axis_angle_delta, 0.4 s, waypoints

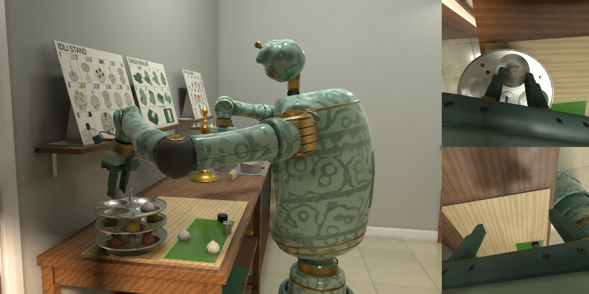R 384 -331 193, 0 17 -99, -100 -7 -1, 110. L 580 222 173, 24 -7 -97, -28 -96 0, 34. Base. Camera 73 1203 448, 20 -97 -14, -98 -20 1

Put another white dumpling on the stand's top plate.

right position: 0.0 0.0 0.0
left position: 0.3 0.2 -1.5; rotation: 0.31 -0.18 -0.93 0.1; gripper: 3.3
base: 0.0 0.0 0.0
